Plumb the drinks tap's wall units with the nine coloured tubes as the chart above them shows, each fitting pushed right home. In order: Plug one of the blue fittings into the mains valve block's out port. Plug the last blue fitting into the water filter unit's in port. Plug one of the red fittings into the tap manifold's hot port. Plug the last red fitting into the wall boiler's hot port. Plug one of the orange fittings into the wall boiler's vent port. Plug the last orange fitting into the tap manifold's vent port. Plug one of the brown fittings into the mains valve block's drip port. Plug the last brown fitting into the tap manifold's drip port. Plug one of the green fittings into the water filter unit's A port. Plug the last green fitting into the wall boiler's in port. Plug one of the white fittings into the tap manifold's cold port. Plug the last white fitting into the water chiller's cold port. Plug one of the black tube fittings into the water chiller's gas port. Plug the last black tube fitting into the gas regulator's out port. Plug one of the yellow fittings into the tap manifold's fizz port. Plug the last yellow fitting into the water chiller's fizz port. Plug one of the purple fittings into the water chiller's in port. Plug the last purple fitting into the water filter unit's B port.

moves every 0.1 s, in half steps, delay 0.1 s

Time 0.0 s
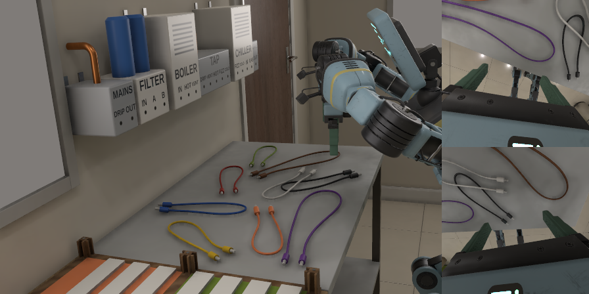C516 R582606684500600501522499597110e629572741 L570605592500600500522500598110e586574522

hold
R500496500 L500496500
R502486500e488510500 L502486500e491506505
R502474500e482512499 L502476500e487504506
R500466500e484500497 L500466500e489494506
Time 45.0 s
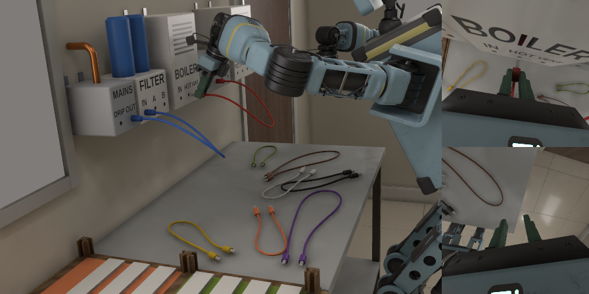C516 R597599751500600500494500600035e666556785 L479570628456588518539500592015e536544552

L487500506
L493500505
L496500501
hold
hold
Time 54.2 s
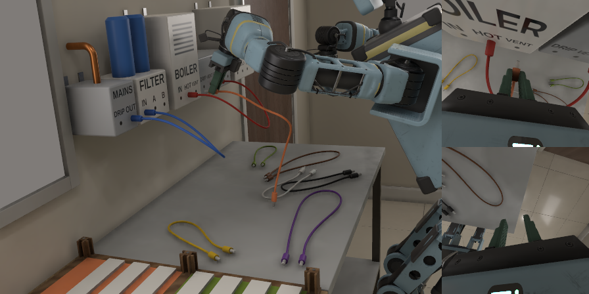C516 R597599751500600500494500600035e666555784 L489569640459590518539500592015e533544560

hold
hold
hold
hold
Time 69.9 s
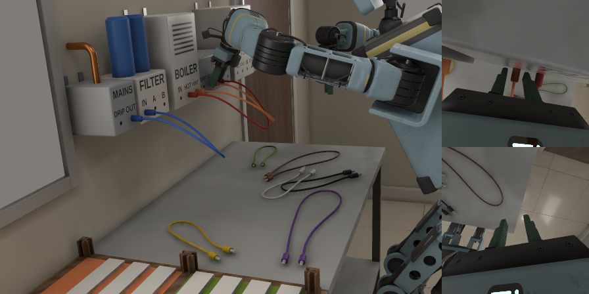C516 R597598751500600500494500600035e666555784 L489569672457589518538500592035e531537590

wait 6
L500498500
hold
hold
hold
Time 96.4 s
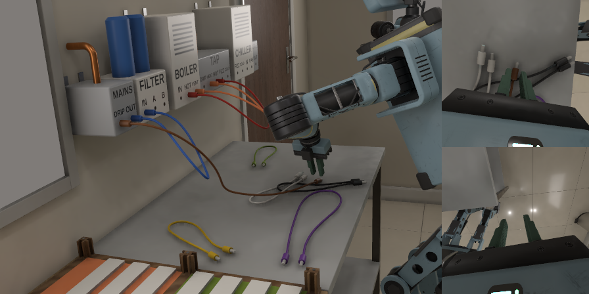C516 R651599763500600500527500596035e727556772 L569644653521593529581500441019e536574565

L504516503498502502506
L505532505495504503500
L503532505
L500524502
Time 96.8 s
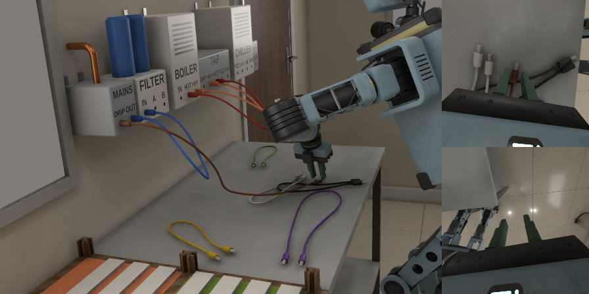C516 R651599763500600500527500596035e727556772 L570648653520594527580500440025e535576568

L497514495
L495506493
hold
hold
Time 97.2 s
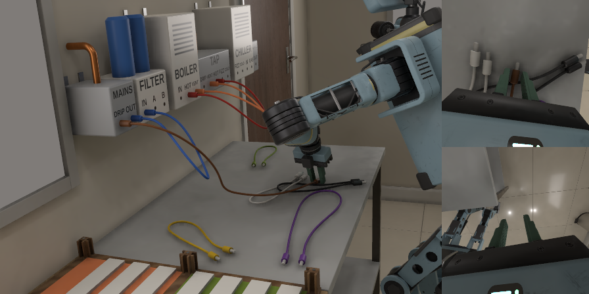C516 R651599763500600500527500596035e727556772 L569651652520594527580500440025e535578568

L500500500500500500475
hold
hold
hold
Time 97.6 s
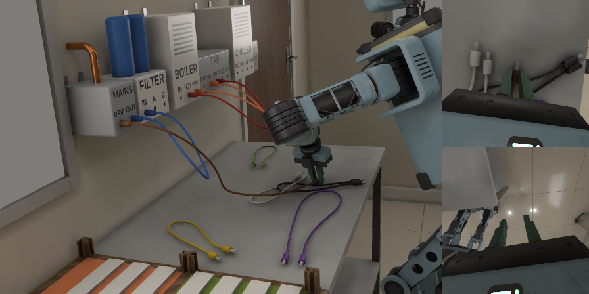C516 R651599763500600500527500596035e727556772 L569651652520594527580500440014e535578568

hold
hold
L500482500
L500460502
L502426511
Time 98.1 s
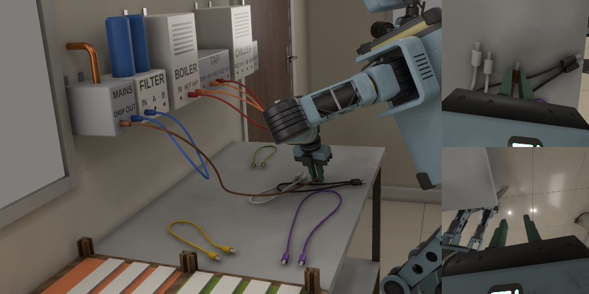C516 R651599763500600500527500596035e727556772 L569648652520594527580500440014e535577567

L505398519
L510382526e484458524
L512378533e479452539
L514378537
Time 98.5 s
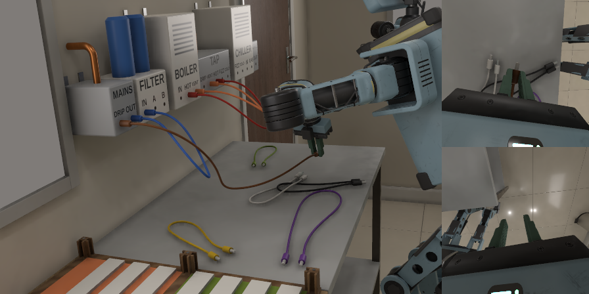C516 R651599763500600500527500596035e727556772 L570625657520594527580501440014e533570569

L516378537498500498500
L513378539
L511378541500498498500
L505380541502494498500e492440555
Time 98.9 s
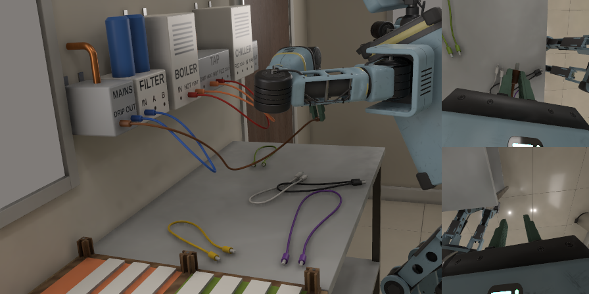C516 R651599763500600500527500596035e727556772 L573595666520594527580500440014e528557584

L497384542502484498500e497436550
L487394538502464498500
L476410532504446499500
L463430526504436499500
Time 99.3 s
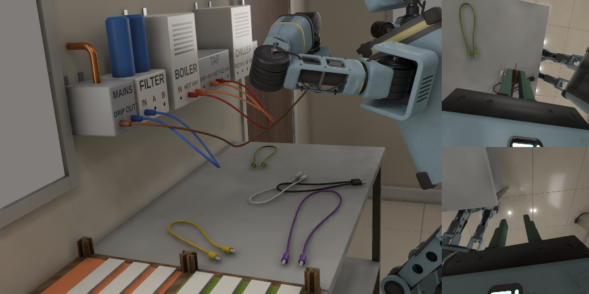C516 R651599763500600500527500596035e727556772 L570572674513594533593500463014e529545592

L451442522504432499500
L439458514506432499500e510470492
L428470504506432501500e509476481
L424480493506430501500e508486479
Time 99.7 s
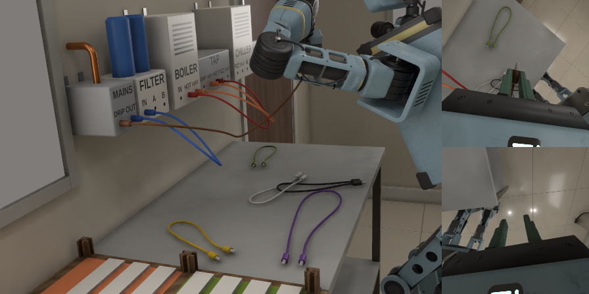C516 R651599763500600500527500596035e727556772 L557562677495592539599500514014e530538591

L422490484506430503500e506492477
L423498476506432503500
L424502470504432503500
L425506466503432505500
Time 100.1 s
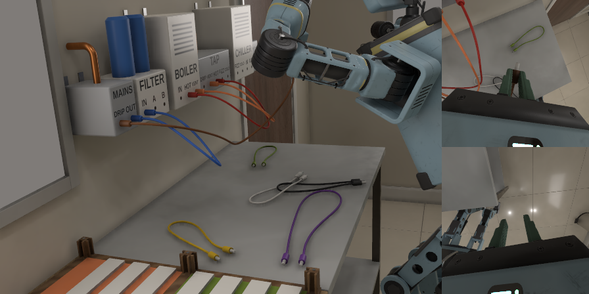C516 R651598763500600500527500596035e727556772 L540561673474590534578500562014e532537586

L426510460503432505500
L417516453503440505500
L404520446501450504500e504518466
L394522445500470502500e508520455
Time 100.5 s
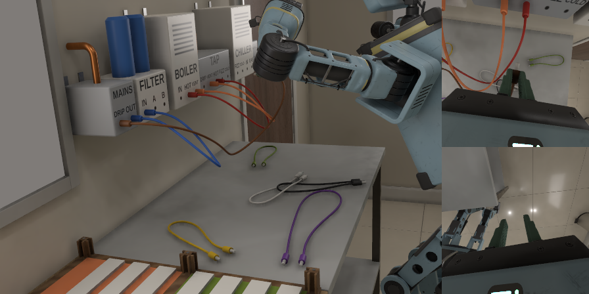C516 R651599763500600500527500596035e727556772 L524564664460589522547500588014e532539583

L391522452
L396522478
L410518504
L436512515
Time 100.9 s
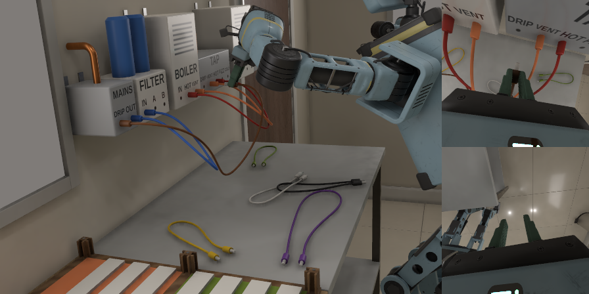C516 R651598763500600500527500596035e727556772 L501569657458589518539500592014e533544575

L463506516
L486502510
L497498504
hold
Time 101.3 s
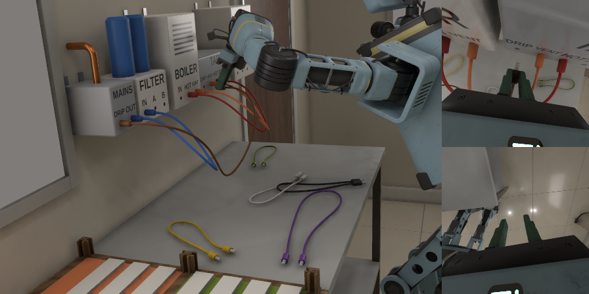C516 R651598763500600500527500596035e727556772 L494570659457589518539500592014e531545578

hold
hold
L500500500
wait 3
L482498499
L466496498498498498500
L467496500
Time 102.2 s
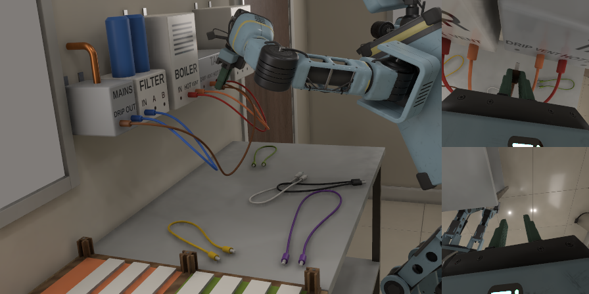C516 R651599763500600500527500596035e727556772 L493569659457589518539500592014e531545578

L479498506
L484500507
L487500506
L491500503
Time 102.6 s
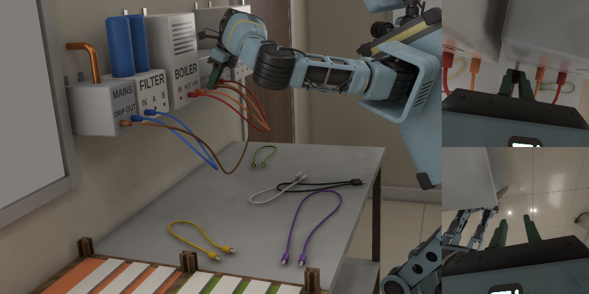C516 R651599763500600500527500596035e727556772 L487569660458589517538500592014e531545581

hold
L496500501502500500500
hold
hold
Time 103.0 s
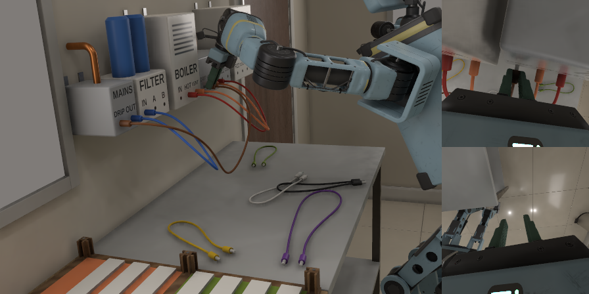C516 R651599763500600500527500596035e727556772 L486569660459589518539500592014e530545582

L489502502
L483502505
L478502508
L478502508
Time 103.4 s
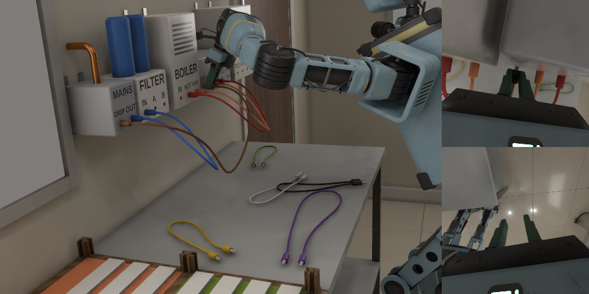C516 R651598763500600500527500596035e727556772 L485569661459589518539500592014e530545583

L476502508e501490506
L474502510e501490504
Le499498504
L479502506
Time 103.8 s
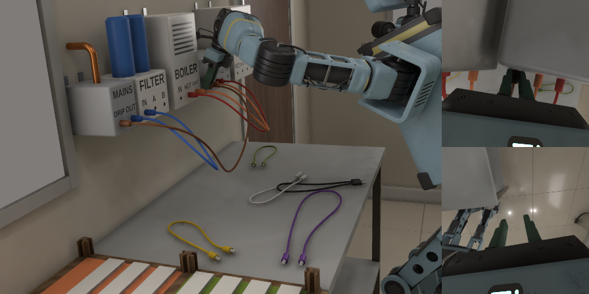C516 R652598763500600500527500596035e727556772 L484569661460590517539500592014e530543584

hold
hold
L491502503
L500502498
L502502498
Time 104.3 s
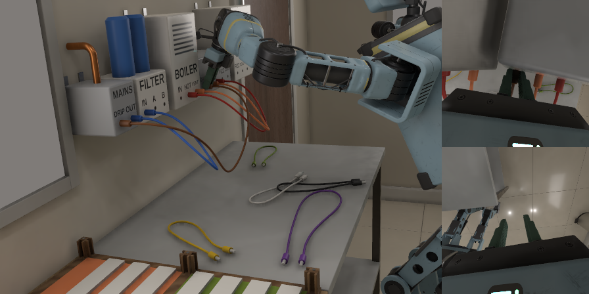C516 R651599763500600500527500596035e727556772 L484569661459589517539500592014e530544583

L502502498
hold
hold
L500500500498500500521
hold
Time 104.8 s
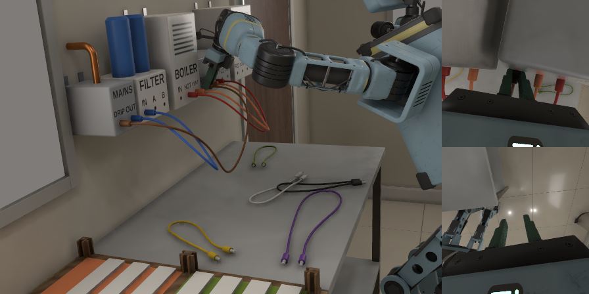C516 R651599763500600500527500596035e727556772 L484569661458589518539500592014e530544583

L500500500
hold
hold
hold
hold
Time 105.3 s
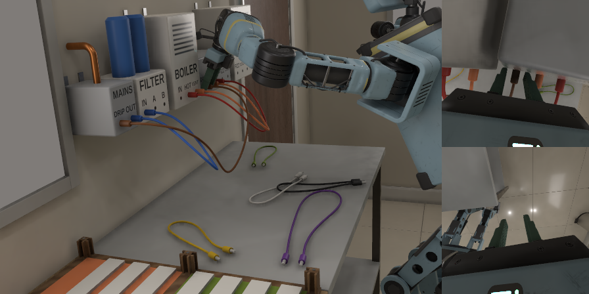C516 R651599763500600500527500596035e727556772 L484569661458589517539500592035e530544583

L511490494
L528476491500498500500
L554462493502490500500
L572460507504478501500
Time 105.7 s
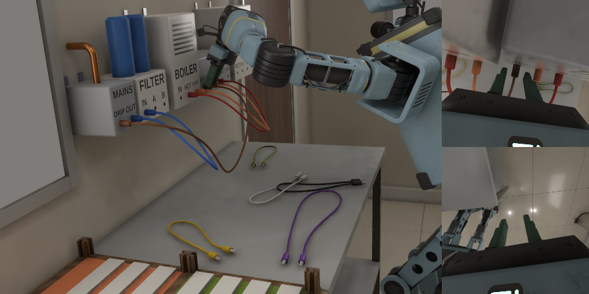C516 R651599763500600500527500596035e727556772 L488566660458589517537500593035e531543582

L570484541504464501500
L562512576504454501500e491474586
L555530593504448503500e493476608
L553532593503448505500e501476618
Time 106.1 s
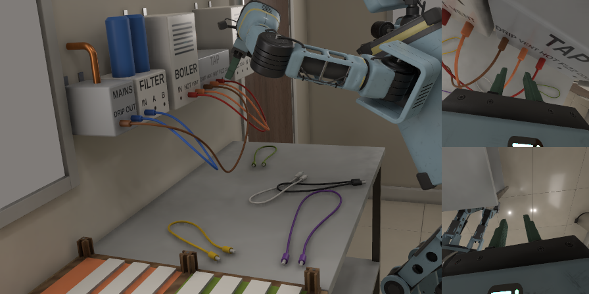C516 R651599763500600500527500596035e727556772 L503564671453588506509498600035e530539591

L551540590503448505500e514470618
L548546586503448505500e526464618
L541558580503448505500e530482617
L537570576503448505500e536496618
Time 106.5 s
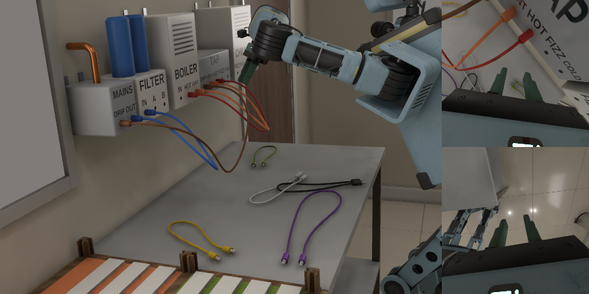C516 R651598763500600500527500596035e727556772 L514573690451586488469495595035e533532617

L531584566501450504500e535518610
L525590555501450506500e531542599
L523602543501450506500e527562588
L522604534501450506500e529570576
